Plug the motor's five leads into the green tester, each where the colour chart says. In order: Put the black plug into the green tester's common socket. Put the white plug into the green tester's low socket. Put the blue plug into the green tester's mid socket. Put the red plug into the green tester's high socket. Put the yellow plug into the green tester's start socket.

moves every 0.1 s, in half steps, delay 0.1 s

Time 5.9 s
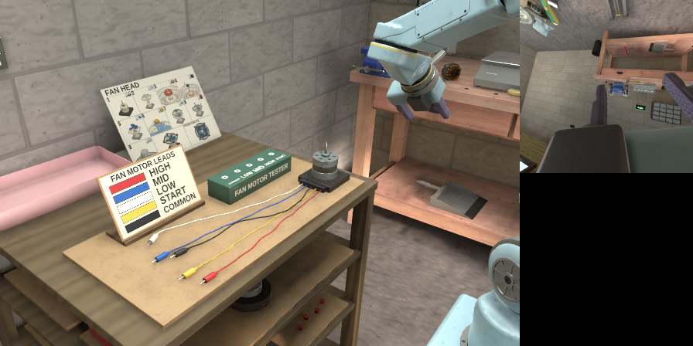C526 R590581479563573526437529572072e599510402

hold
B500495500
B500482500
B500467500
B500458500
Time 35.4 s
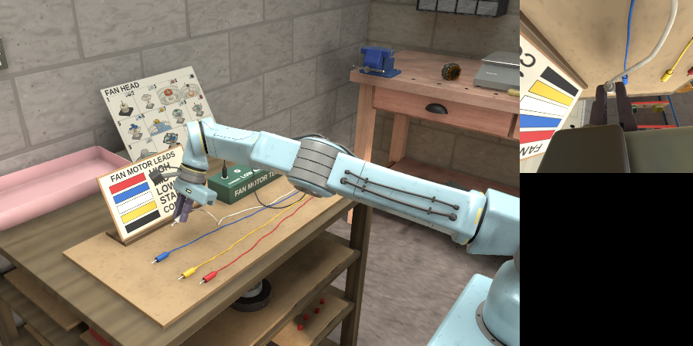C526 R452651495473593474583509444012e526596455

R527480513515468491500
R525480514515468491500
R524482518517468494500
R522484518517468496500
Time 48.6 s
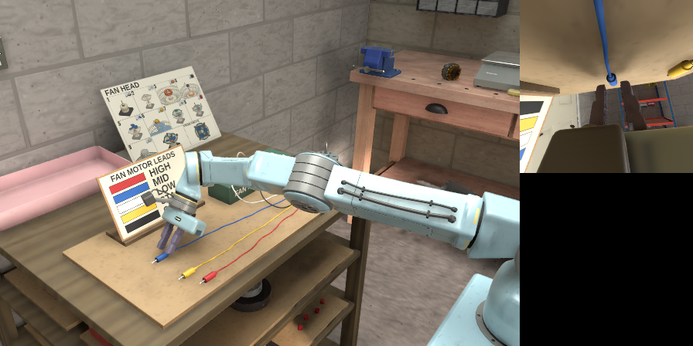C526 R441666476459577451577500437019e524607453

R495506493
hold
R500502500
R500502500500500500481
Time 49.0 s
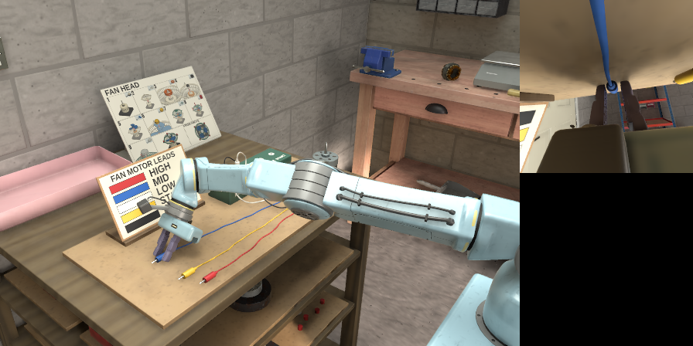C526 R440667475460577450578500437019e524609453

hold
hold
hold
hold
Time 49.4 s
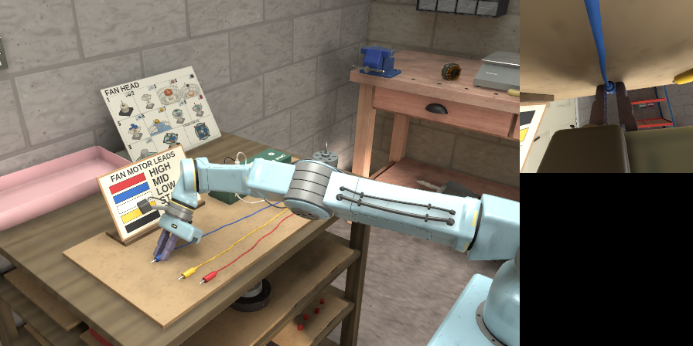C526 R440667475460577450578500437012e524609453

hold
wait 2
R502496502502500500500
R504488504506498499500
R513472509513492493500
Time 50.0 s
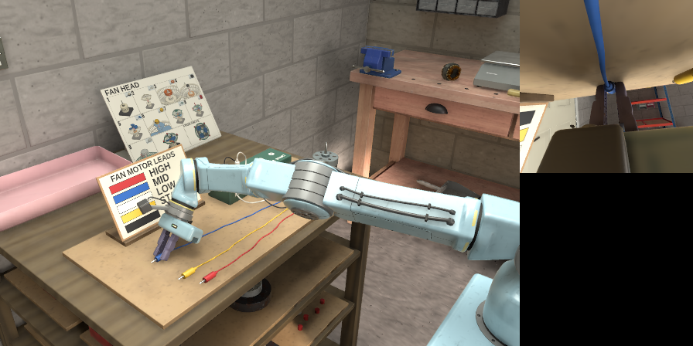C526 R440666476460577451578500437012e524607452

R521458514519486488500
R526450519523482488500
R530454523525478488500
R531458529525476488500
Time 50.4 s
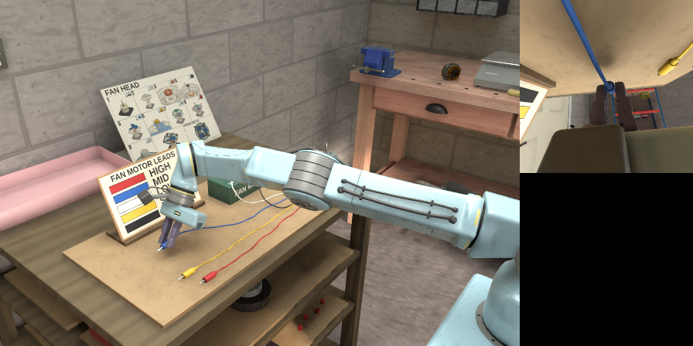C526 R446656480473588461586504449012e524600451

R531464531525476490500
R531466533523474494500
R531470531523472494500
R533476535523472494500
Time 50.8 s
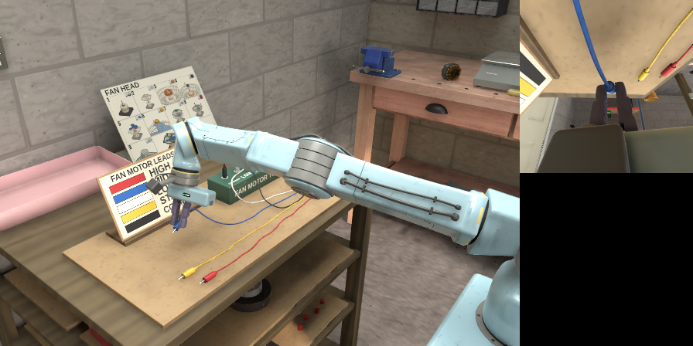C526 R453648487485595473595506468012e525594451

R531478535522472496500
R531480537520470496500
R531482535520470496500e497482486
R529484537520472498500
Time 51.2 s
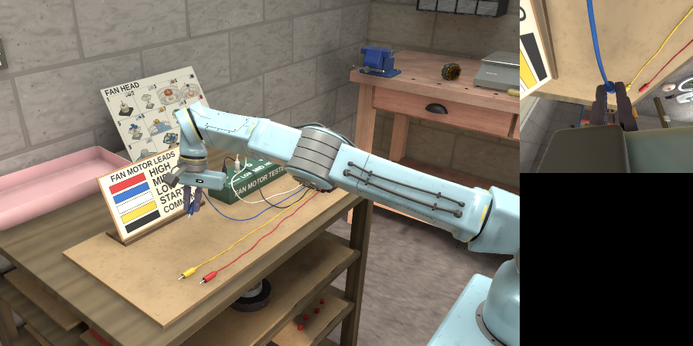C526 R459645494491598485599507489012e525589449

R528482539520472500500
R532484547522472500500
R531484549522472500500
R529480551524472500500
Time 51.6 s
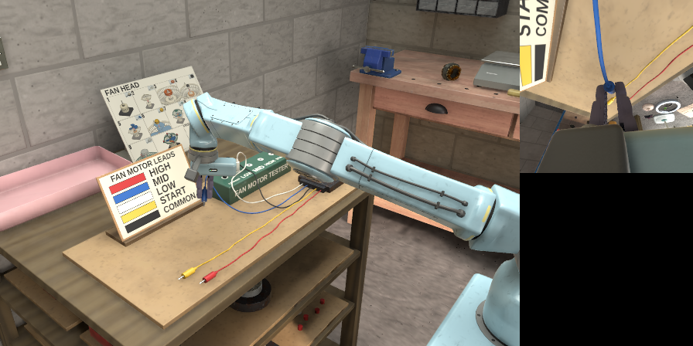C526 R466640505493600501599507515012e526583446

R529478555526474500500
R530476559528476503500
R530474565528478505500
R531472571527480507500
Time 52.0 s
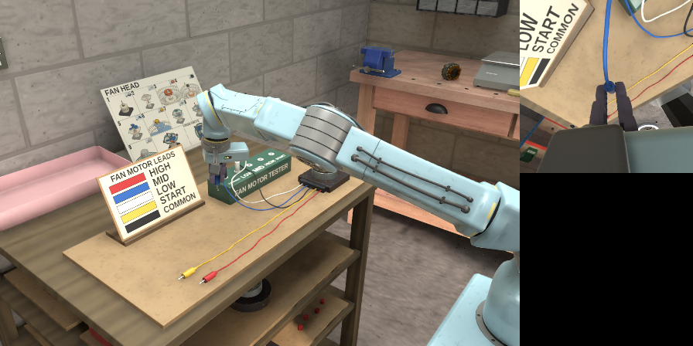C526 R472636517490598517594504533012e528576444

R529472577529482509500
R528470581531484513500e513476507
R528468585531486515500e515480513
R528470589531488515500e520482524
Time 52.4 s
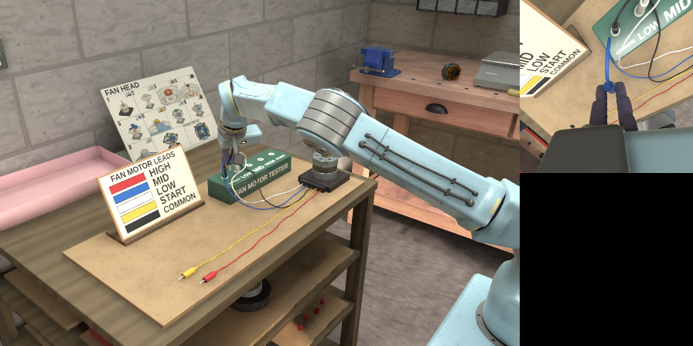C526 R478629534479591536589503546012e531571447

R527476591531492515500
R527490595533494517500
R525510595533496517500
R522536586529500515500
